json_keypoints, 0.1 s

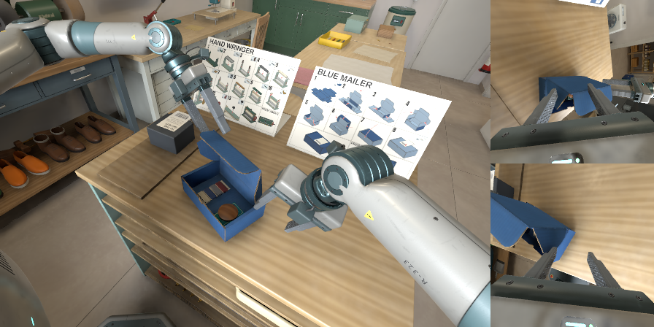R 530 -170 122, 9 42 -90, 23 -89 -39, 78. L 596 87 188, 3 -64 -77, 3 -76 64, 78. Base. Camera 232 -298 576, 58 44 -69, 65 -76 6
{"right": {"points": [519.2, -220.8, 229.9, 518.7, -126.9, 140.7, 541.1, -214.0, 102.4]}, "left": {"points": [592.6, 164.4, 279.9, 597.3, 49.9, 219.5, 594.3, 124.6, 156.6]}, "base": [0.0, 0.0, 0.000]}

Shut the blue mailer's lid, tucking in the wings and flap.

{"right": {"points": [510.2, -261.2, 243.3, 532.1, -155.3, 171.9, 530.0, -236.6, 117.7]}, "left": {"points": [586.9, 180.7, 280.0, 591.4, 66.7, 218.6, 588.5, 142.2, 156.3]}, "base": [0.1, 0.0, 0.000]}
